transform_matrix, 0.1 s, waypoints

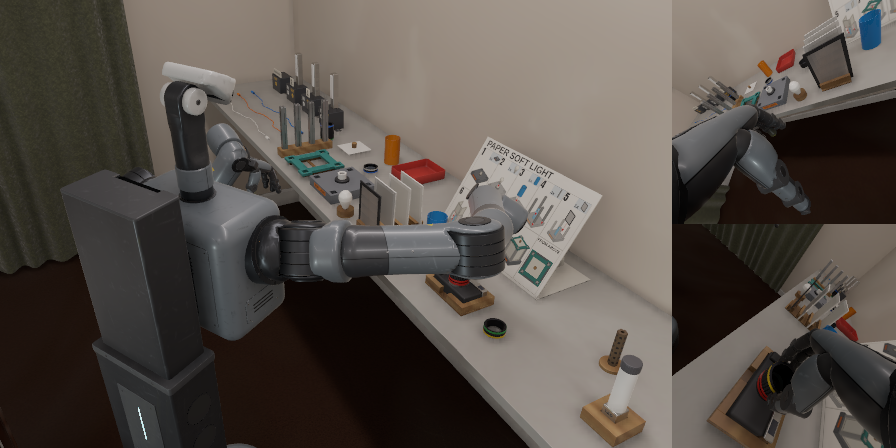R 555 -345 83, 0 -1 -100, 44 90 0, 44, tips 18 17 123, 26 77 124, 6 77 124, -14 43 56. L 456 208 170, 0 0 -100, -100 0 0, 96, tips 17 13 122, 29 -106 123, 6 -107 125, -18 -107 121. Base. Camera -592 -726 902, 72 47 -51, 55 -84 0
right matrix: -0.897 0.442 0.004 0.555 0.442 0.897 -0.006 -0.345 -0.006 -0.004 -1.000 0.083; gripper: 0.044; thumb: 0.018 0.017 0.123; index: 0.026 0.077 0.124; middle: 0.006 0.077 0.124; ring: -0.014 0.043 0.056
left matrix: 0.000 -1.000 0.001 0.456 -1.000 0.000 -0.002 0.208 0.002 -0.001 -1.000 0.170; gripper: 0.096; thumb: 0.017 0.013 0.122; index: 0.029 -0.106 0.123; middle: 0.006 -0.107 0.125; ring: -0.018 -0.107 0.121
base: 0.000 0.000 0.000

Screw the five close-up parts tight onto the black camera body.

right matrix: -0.698 0.716 0.009 0.557 0.716 0.698 -0.003 -0.351 -0.009 0.004 -1.000 0.079; gripper: 0.029; thumb: 0.019 0.037 0.119; index: 0.025 0.065 0.123; middle: 0.006 0.066 0.122; ring: -0.013 0.043 0.056
left matrix: 0.000 -1.000 -0.001 0.457 -1.000 0.000 0.000 0.207 0.000 0.001 -1.000 0.170
